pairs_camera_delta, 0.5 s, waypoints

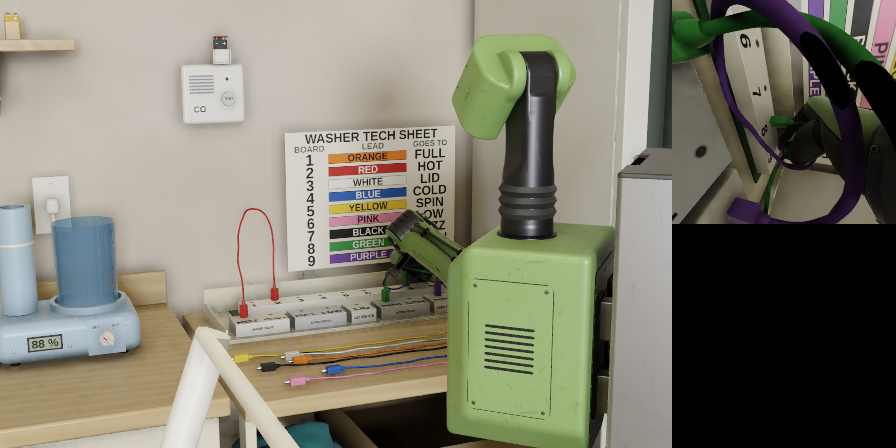R 195 118 1996, 61 57 55, -55 -18 81, 0, tips 5 44 121, 16 62 128, 7 45 63, -10 43 56. Base. Camera 542, -1 -98 -19

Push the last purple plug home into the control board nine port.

position x=+8 y=+15 z=+2 rotation rx=-1.6 ry=+1.0 rz=-0.6 grip=+1 thumb thumb_x=+13 thumb_y=+27 thumb_z=-13 index index_x=+7 index_y=-43 index_z=-23 middle middle_x=-1 middle_y=+0 middle_z=+0 ring ring_x=+0 ring_y=+0 ring_z=+0 | base forward=+0 left=+0 turn_left=+0.0
